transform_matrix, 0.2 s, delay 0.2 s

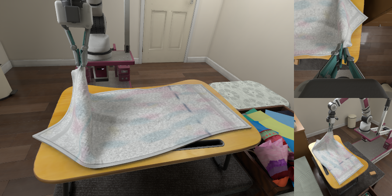R 910 -18 414, 20 -2 -98, 0 -100 2, 4. Camera 1389 66 600, -79 21 -57, 22 97 6
matrix: 0.980 0.000 0.198 0.910 0.004 -1.000 -0.021 -0.018 0.198 0.022 -0.980 0.414; gripper: 0.004

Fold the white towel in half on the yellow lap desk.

matrix: 0.978 0.000 0.208 0.901 0.014 -0.998 -0.061 0.065 0.207 0.063 -0.976 0.472; gripper: 0.000
